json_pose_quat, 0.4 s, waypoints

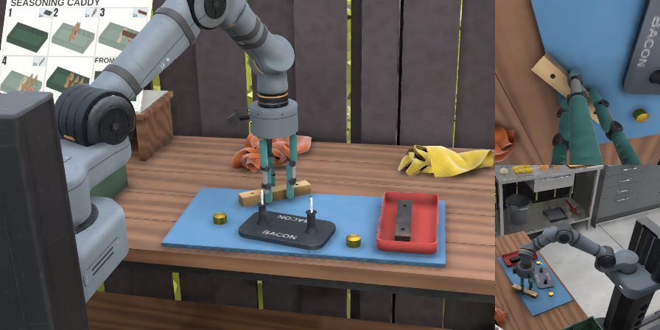R 602 -220 29, 0 0 -100, -81 -58 0, 41. Camera -795 -570 674, 89 26 -37, 26 -96 -5
{"arm": {"position": [0.602, -0.220, 0.029], "rotation": [0.001, 0.890, -0.456, 0.000], "gripper": 0.041}}

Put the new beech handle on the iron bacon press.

{"arm": {"position": [0.583, -0.226, 0.107], "rotation": [0.000, 0.827, -0.563, -0.002], "gripper": 0.037}}
